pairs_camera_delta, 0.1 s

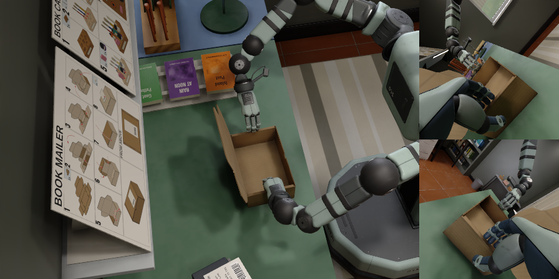R 144 -53 1910, 11 68 72, 19 70 -69, 33, tips 13 16 104, 18 62 105, 4 62 105, -11 62 102. L 198 166 1764, 1 36 93, 21 91 -36, 33, tips 12 -16 105, 18 -62 105, 3 -62 106, -11 -63 102. Base. Camera 1653, -7 -55 -83

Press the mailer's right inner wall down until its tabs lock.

R: position x=-1 y=+7 z=+10 rotation rx=+0.0 ry=+0.0 rz=+0.0 grip=+1 thumb thumb_x=+0 thumb_y=+0 thumb_z=+0 index index_x=+1 index_y=+0 index_z=+0 middle middle_x=+0 middle_y=+0 middle_z=+0 ring ring_x=+0 ring_y=+0 ring_z=+1 | L: position x=+2 y=+8 z=+10 rotation rx=-1.1 ry=+0.9 rz=-0.9 grip=+4 thumb thumb_x=+0 thumb_y=+0 thumb_z=+0 index index_x=+0 index_y=+0 index_z=+0 middle middle_x=-1 middle_y=-6 middle_z=+4 ring ring_x=+0 ring_y=+1 ring_z=+0 | base forward=+0 left=+0 turn_left=+0.0
